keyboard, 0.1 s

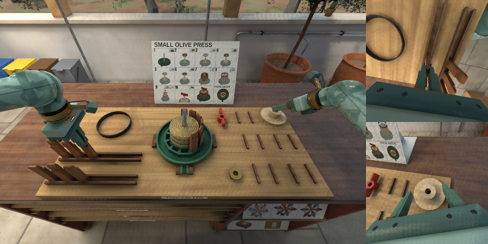R 421 440 487, -25 77 60, 92 0 38, 75. L -330 419 293, 0 100 0, 0 0 -100, 8. Base. Head 0 48. Camera 555, 0 74 67, 100 0 0

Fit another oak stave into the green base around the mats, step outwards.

L> r10 x8
